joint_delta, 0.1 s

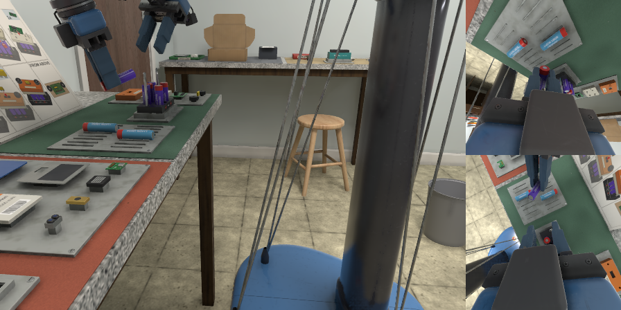R joints -26 -6 105 26 -72 -52, 414 48 964, 21 56 -80, 96 -27 6, 33. L joints 2 11 81 15 -104 41, 456 173 907, -21 -26 -94, 66 -75 6, 17. Torso joints 832. Base. Camera 156 806 1001, 10 -93 -35, -99 -11 0

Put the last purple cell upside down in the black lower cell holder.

R516449504596620472500 L501489525557473619495
